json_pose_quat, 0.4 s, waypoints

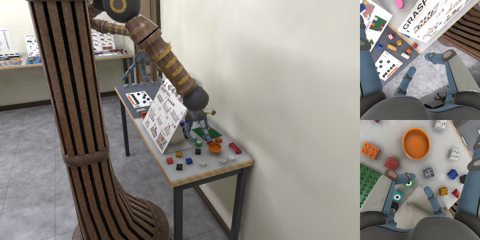R 496 -36 70, -1 -34 -94, -100 1 0, 41, tips 0 -30 179, 146 0 157, 0 30 179, -146 0 158. L 325 409 318, 0 0 -100, 0 -100 0, 41, tips 0 30 179, 146 0 157, 0 -30 179, -146 0 157. Base. Camera -111 -1227 864, 34 82 -45, 92 -38 0
{"right": {"position": [0.496, -0.036, 0.070], "rotation": [0.121, 0.692, -0.701, 0.119], "gripper": 0.041, "thumb": [0.000, -0.030, 0.179], "index": [0.146, 0.000, 0.157], "middle": [0.000, 0.030, 0.179], "ring": [-0.146, 0.000, 0.158]}, "left": {"position": [0.325, 0.409, 0.318], "rotation": [0.001, 1.000, 0.000, 0.000], "gripper": 0.041, "thumb": [0.000, 0.030, 0.179], "index": [0.146, 0.000, 0.157], "middle": [0.000, -0.030, 0.179], "ring": [-0.146, 0.000, 0.157]}, "base": [0.000, 0.000, 0.000]}

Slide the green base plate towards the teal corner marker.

{"right": {"position": [0.525, -0.015, 0.083], "rotation": [0.093, 0.708, -0.693, 0.095], "gripper": 0.044, "thumb": [0.000, -0.031, 0.179], "middle": [0.000, 0.032, 0.179], "ring": [-0.145, 0.001, 0.158]}, "left": {"thumb": [0.000, 0.031, 0.179]}}
